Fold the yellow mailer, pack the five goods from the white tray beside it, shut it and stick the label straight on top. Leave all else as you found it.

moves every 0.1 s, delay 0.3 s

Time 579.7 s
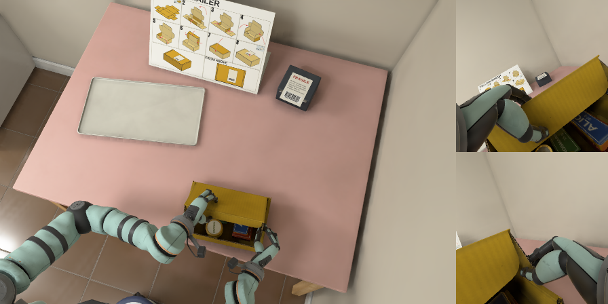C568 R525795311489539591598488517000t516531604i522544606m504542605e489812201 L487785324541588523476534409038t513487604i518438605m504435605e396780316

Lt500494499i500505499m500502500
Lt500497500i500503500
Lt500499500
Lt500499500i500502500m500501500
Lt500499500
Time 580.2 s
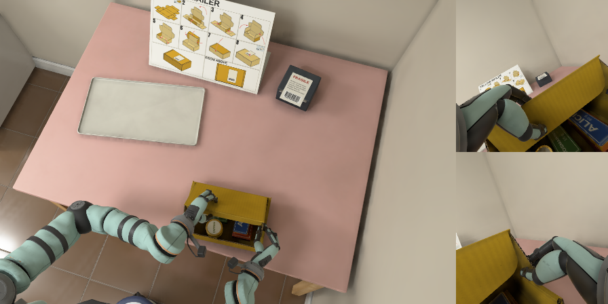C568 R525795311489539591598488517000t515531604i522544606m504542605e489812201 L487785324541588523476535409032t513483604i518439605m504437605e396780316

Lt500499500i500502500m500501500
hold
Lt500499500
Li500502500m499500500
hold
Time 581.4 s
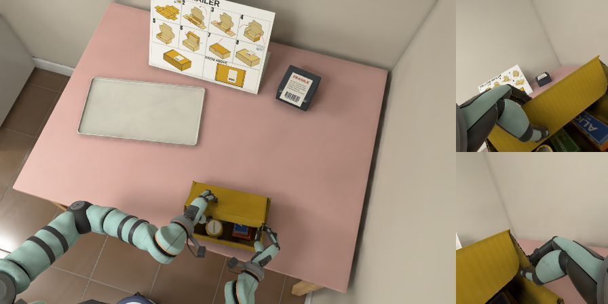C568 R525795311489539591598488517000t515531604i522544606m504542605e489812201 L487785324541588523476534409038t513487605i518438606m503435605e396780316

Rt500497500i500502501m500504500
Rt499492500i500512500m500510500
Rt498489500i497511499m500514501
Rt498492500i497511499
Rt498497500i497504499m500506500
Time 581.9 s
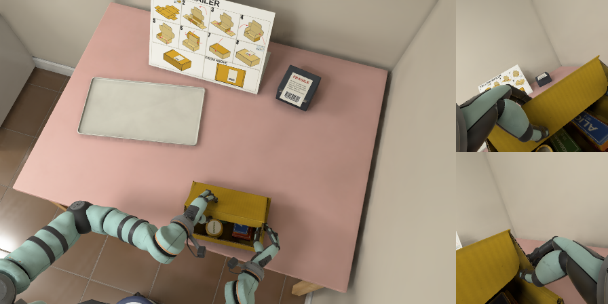C568 R525795311488539591598488518007t515527605i522548607m504546605e489812201 L487785324541588523476534409038t513487605i518438606m503435605e396780316

Rt499501500i498501499
hold
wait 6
R499499495
R498499487
R498498482
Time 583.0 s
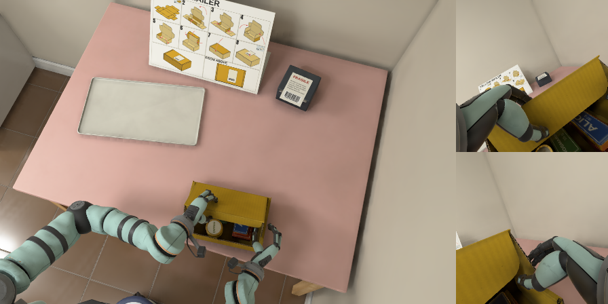C568 R525795311488539591598488518026t513520605i518559605m504558605e489812201 L487785324541588523476534409038t513487605i518438606m503435605e396780316

R499498480
R504498479
R512497477
R519495476500499499500
R523494477499498498500e525487474
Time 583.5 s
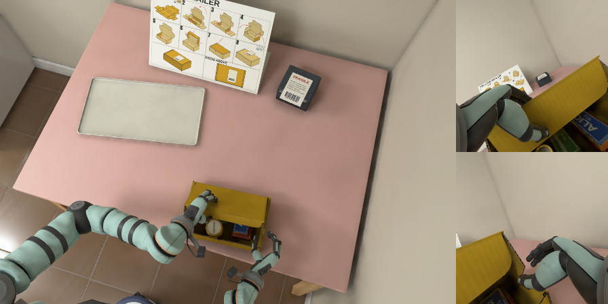C568 R524795304488539591598488518026t513520605i518559605m504558605e489813195 L487785324541588523476534409038t513487605i518438606m503435605e396780316

R521494481497496496500e531482475
R516494488494492493500
R509495495492489491500
R505495499492489490500
R504495500492489489500
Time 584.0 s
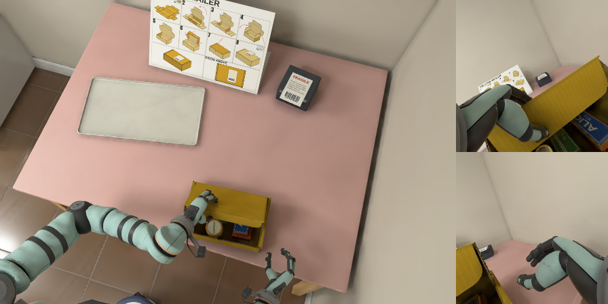C568 R534794292487541590597485521026t513520605i518559605m504558605e499808181 L487785324541588523476534409038t513487605i518438606m503435605e396780316

R503494500491488489500
R503495500491488490500
R503495501492488490500
R503494501492488490500
R502494500491488489500
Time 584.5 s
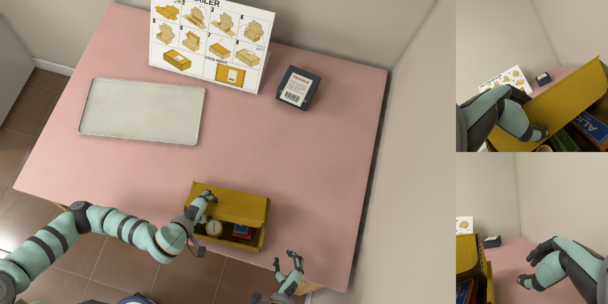C568 R538792291478558578586473544026t513520605i518559605m504558605e517792175 L487785324541588523476534409038t513487605i518438606m503435606e396780316

R502495500491488489500
R503495501492488490500
R503494501492489490500
R502494500492489490500
R502495500491488490500
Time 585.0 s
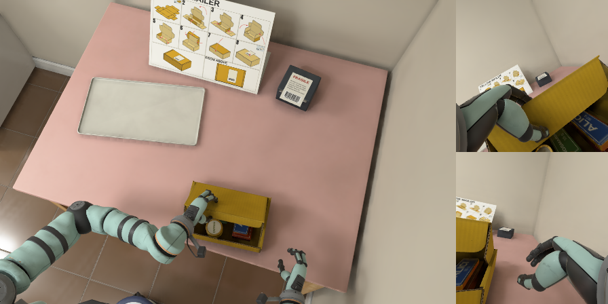C568 R540791291476574562567466566026t513520605i518559605m504558605e530772174 L487785324541588523476534409038t513487605i518438606m503435606e396780316

R502495500491488489500
R502494500492488489500
R501494501492488490500
R501495501492489490500
R501496501492490491500
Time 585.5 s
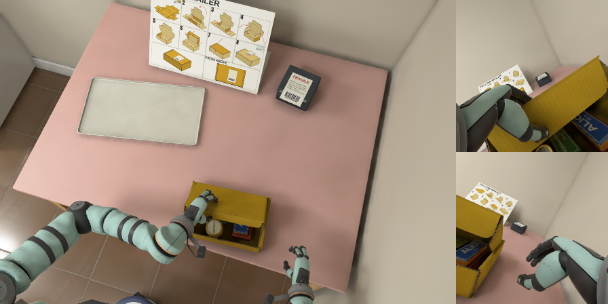C568 R542790290480587545543467584026t513520605i518559605m504558605e536754178 L487785324541588523476534409038t513487605i518438606m503435606e396780316

R501496500495493494500
R499497500498497497500
hold
hold
hold
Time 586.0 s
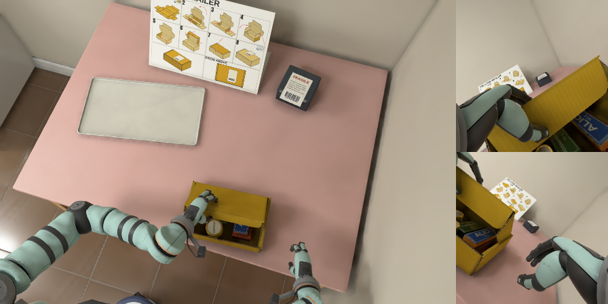C568 R543788290488595529521474594026t513520605i518559605m504558605e537749182 L487785324541588523476534409038t513488605i518438606m503435606e396780316

hold
R498499501
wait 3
L497504495505499498500
L496509490511498497500
L495511487514498497500
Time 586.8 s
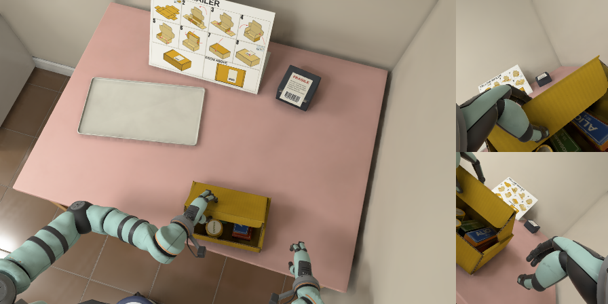C568 R543788291489595529521474594026t513520605i518559605m504558605e538749183 L487785324541588523476534409038t513488605i518438606m503435606e396780316

L494512486515498497500
L494513485515497499500
R498498500 L496512485514496501500
L497510484510495504500
L497509484505494506500e512509483
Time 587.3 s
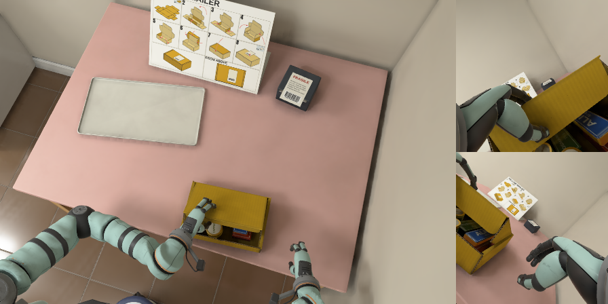C568 R543788291489595529521474594026t513520605i518559605m504558605e538749183 L486790320544580540481552417040t514488605i518436606m503434606e395785313

L497509486497495507500
L498508490491496508500
L499505494489497508500
L499503497489498506500
L499501499493499503500
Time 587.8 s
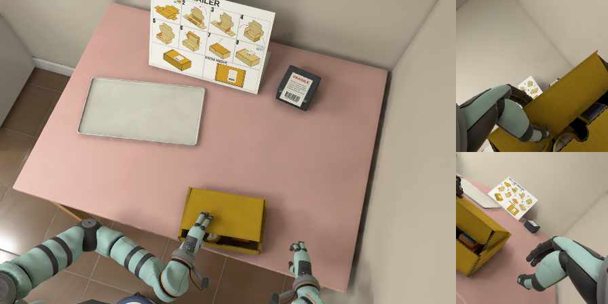C568 R543788291489595529521474594026t513520605i518559605m504558605e538749183 L484796313533578553483561422041t514488605i518435606m503433606e399791304

Li499504499
hold
L499500500499500500500t499493499i499505499m501505499
Lt500489499i500507499m501507499
Lt500492499i500505499m500505499
